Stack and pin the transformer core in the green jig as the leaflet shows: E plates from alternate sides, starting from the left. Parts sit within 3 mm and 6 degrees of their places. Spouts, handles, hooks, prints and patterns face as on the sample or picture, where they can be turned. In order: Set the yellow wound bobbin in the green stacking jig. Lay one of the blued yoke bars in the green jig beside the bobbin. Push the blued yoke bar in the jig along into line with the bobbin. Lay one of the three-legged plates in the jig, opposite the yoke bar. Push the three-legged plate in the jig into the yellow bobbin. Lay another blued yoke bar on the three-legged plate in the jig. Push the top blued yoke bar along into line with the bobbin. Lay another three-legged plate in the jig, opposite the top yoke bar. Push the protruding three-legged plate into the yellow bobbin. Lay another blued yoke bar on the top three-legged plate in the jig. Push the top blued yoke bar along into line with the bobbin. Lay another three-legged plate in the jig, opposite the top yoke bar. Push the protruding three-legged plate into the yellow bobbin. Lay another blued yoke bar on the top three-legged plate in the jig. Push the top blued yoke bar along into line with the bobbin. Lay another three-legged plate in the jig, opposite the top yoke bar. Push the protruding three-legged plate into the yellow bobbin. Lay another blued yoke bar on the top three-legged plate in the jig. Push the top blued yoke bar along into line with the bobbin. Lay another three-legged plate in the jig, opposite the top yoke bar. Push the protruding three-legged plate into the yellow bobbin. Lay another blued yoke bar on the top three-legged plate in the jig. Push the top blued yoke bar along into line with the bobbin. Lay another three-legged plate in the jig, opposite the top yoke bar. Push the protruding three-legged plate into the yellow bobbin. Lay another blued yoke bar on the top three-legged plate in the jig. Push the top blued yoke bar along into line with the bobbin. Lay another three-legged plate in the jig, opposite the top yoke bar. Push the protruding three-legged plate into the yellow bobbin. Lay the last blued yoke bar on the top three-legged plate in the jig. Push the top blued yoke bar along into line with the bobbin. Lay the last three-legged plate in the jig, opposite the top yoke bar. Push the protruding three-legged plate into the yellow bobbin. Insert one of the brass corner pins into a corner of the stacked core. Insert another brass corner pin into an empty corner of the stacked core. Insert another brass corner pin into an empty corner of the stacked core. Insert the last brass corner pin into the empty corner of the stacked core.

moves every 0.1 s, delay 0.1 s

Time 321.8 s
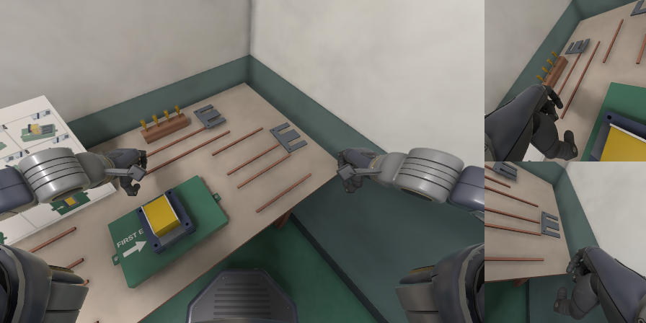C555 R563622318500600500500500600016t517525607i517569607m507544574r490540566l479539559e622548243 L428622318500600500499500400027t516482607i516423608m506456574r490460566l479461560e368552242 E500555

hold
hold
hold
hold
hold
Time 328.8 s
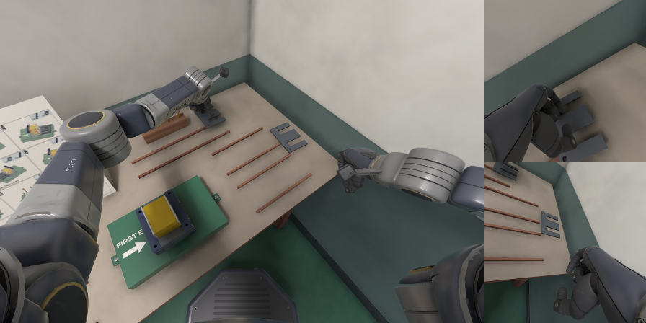C555 R563622317500600500500500600016t517525607i517569607m507544574r490540566l479539559e622548242 L462642406522597505556492417013t517473606i517433607m506457574r490460566l479460560e426577313 E500555

L500497499t498510501i499491500m500499501
L500496500500501500500t498508501
L500496500t500504500
L500496500
hold
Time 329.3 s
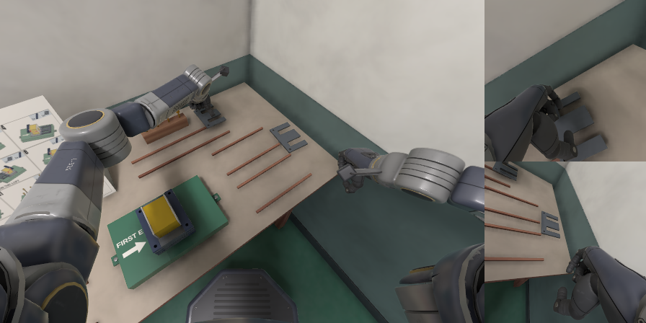C555 R563622317500600500500500600016t517525607i517569607m507544574r490540566l479539559e622548242 L462641407522598505555492417027t516482606i516424607m506456575r490460566l479460560e426577313 E500555

hold
hold
L498509499
L498518499500500501500
L499520499
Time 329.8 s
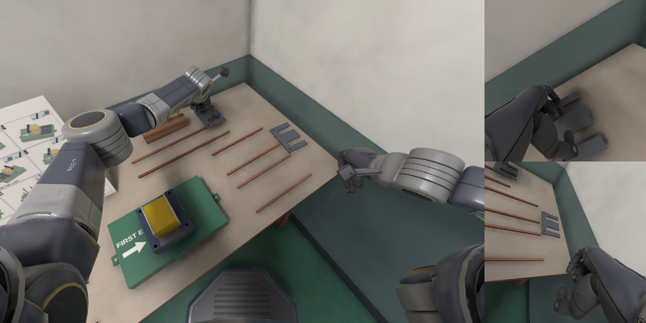C555 R563622317500600500500500600016t517525607i517569607m507544574r490540566l479539559e622548242 L462644407521598505555492417027t516482606i516424607m506456575r490460566l479460560e428578313 E500555

L499517499
L499509499
hold
hold
L500501499
hold
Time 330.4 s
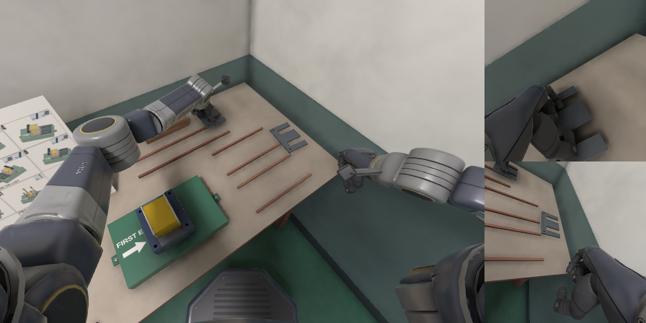C555 R563622317500600500500500600016t517525607i517569607m507544574r490540566l479539559e622548242 L462649407521598505555492417027t516483606i516424607m506456575r490460566l479460560e430581313 E500555

L500501498
hold
hold
L499500499501500500500
L499498499t499501500
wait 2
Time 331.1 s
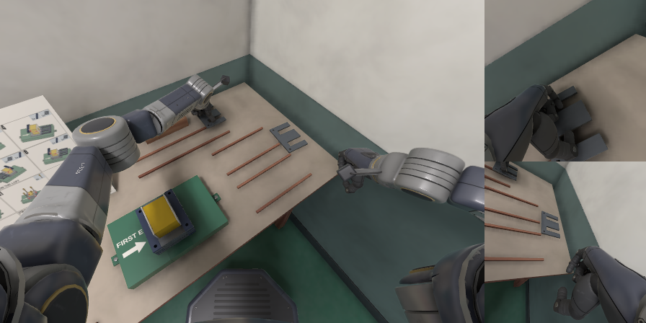C555 R563622317500600500500500600016t517525607i517569607m507544574r490540566l479539559e622548242 L462649407521598505555493417028t516483607i516424607m506456575r490460566l479460560e429581313 E500555

hold
Lt501495500i500505500
hold
Li500505500
Lt500501500i500501500
Lt500497499i501504499m500500498r500500499l500500499
Lm500500497r500499498l500500498
Lt500496499m500500497r500500497
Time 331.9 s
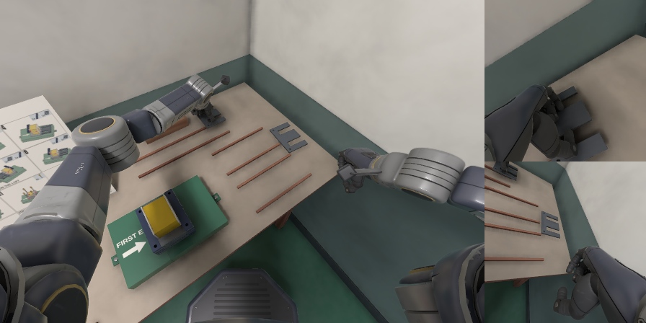C555 R563622317500600500500500600016t517525607i517569607m507544574r490540566l479539559e622548242 L462649407521598505555493417024t516481607i517428608m506456573r490460566l479460559e429581313 E500555

Lt500496499i500505499m500500498r500500497l500500498
Lt500494498i500506498m500500498r500500498l500500498
Li501507498m500500498r500499498
Lt500493498m500500498l501500498
hold
Lt500492497i501509497m500500498r500499498l500499499
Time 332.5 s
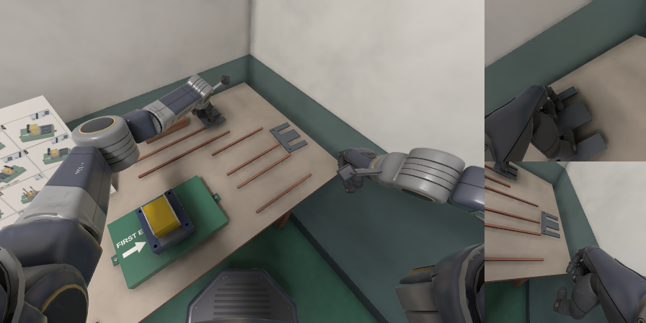C555 R563622317500600500500500600016t517525607i517569607m507544574r490540566l479539559e622548242 L462649407521598505555493417023t516480607i517428608m506456568r490458560l479460555e429581313 E500555

L500498499t501491497l500499499
L500497499
L499493499t501490497i502511496m500500499r500500499l500500499
L499489498
L499487498t500488496i502512495m500499498r500500498l500500499
L500487499
L499488499t501487496i502513495m500500498l500499499
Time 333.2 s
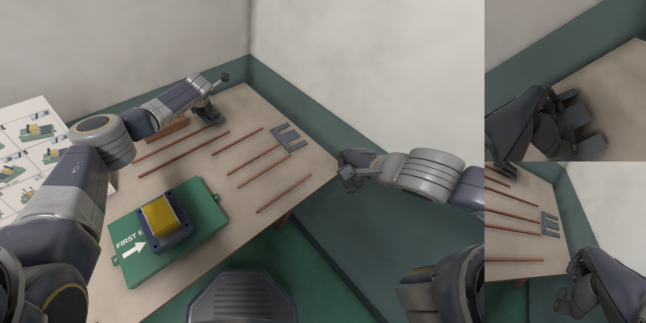C555 R563622317500600500500500600016t517525607i517569607m507544574r490540566l479539559e622548242 L462645407521598505555493417023t517480607i517428608m506456566r490458558l478459553e427579313 E500555

L499490499
L499493499t501485495i503515494m500500499r500499499l500499499
hold
hold
Lt501484494i502516493m500499499r499499499l501500499
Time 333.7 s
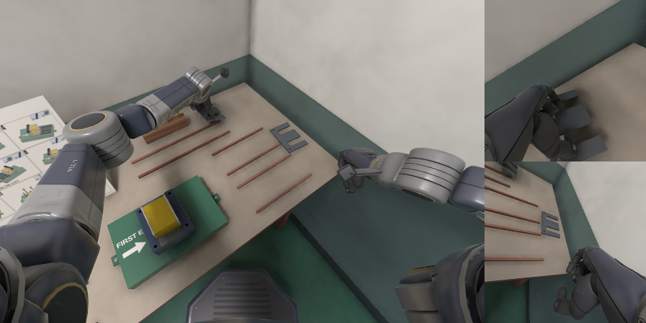C555 R563622317500600500500500600016t517525607i517569607m507544574r490540566l479539559e622548242 L462642407521598505555493417023t517480607i518428608m506455564r490457557l478458552e427578313 E500555

hold
L500495494
L499488485e483494497
L497484472501500499500e467492492
L496485459502500498500e457497485
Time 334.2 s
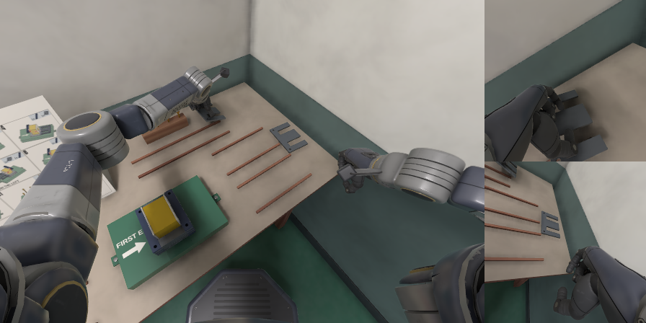C555 R563622317500600500500500600016t517525607i517569607m507544574r490540566l479539559e622548242 L461639403521598506555493417024t517480607i517428608m506455563r489457556l478458551e418576311 E500555

L494490450503499497500e455503479
L492494447503499497500e457505475
L489497447503500496500e459506472
L485499447503500496500e461508468
L479502449504499496500e461511461
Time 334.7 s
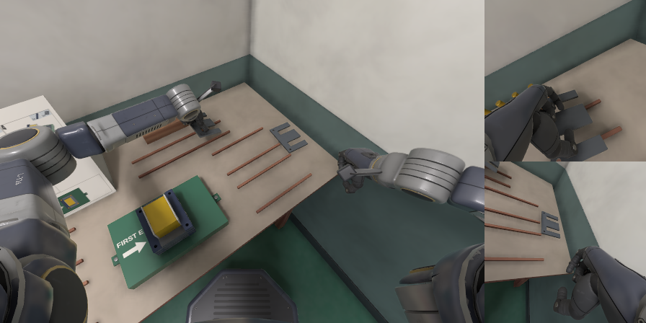C555 R563621317500600500500500600016t517525607i517569607m507544574r490540566l479539559e622548242 L457636377526596512555495417024t517480607i517428608m506455563r489457556l478458551e395579297 E500555

L473504453505499495500e462512454
L468508464505499494500e466513451
L465510479506499494500e474512453
L468512493505500495500e483509463
L476512502503500497500e492505479
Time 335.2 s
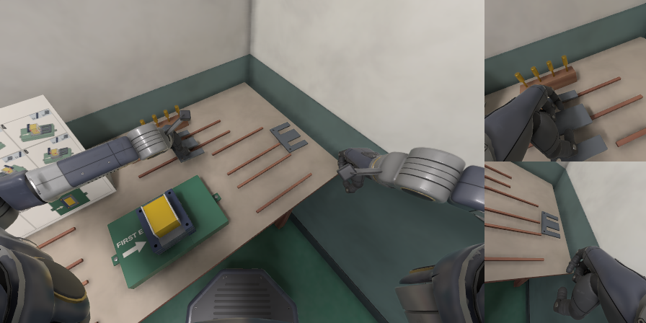C555 R563621317500600500500500600016t517525607i517569607m507544574r490540566l479539559e622548243 L442640359535591522557499418024t517480607i517428608m506455563r489457556l478458551e379585273 E500555

L485509504
hold
hold
L500498499
hold
